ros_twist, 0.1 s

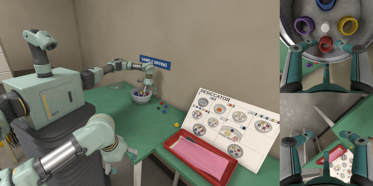R 489 -30 136, -1 39 -92, 0 92 39, 80, tips 0 -48 147, 41 24 147, -42 24 147. L 263 687 70, 2 -3 -100, -81 58 -3, 69, tips 0 35 147, 31 -18 147, -48 -28 147. Base. Camera 725 -332 616, -42 79 -44, 87 48 3

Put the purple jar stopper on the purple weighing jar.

right_twist: {linear: {x: 0.000, y: 0.000, z: 0.000}, angular: {x: 0.00, y: 0.00, z: 0.00}}
right_gripper: {position: 0.080}
right_thumb: {thumb_x: 0.000, thumb_y: 0.000, thumb_z: 0.000}
right_index: {index_x: 0.000, index_y: 0.000, index_z: 0.000}
right_middle: {middle_x: 0.000, middle_y: 0.000, middle_z: 0.000}
left_twist: {linear: {x: 0.000, y: 0.000, z: 0.030}, angular: {x: 0.00, y: 0.00, z: 0.00}}
left_gripper: {position: 0.069}
left_thumb: {thumb_x: 0.000, thumb_y: 0.000, thumb_z: 0.000}
left_index: {index_x: 0.000, index_y: 0.000, index_z: 0.000}
left_middle: {middle_x: 0.000, middle_y: 0.000, middle_z: 0.000}
cmd_vel: {linear: {x: 0.000, y: 0.000}, angular: {z: 0.00}}
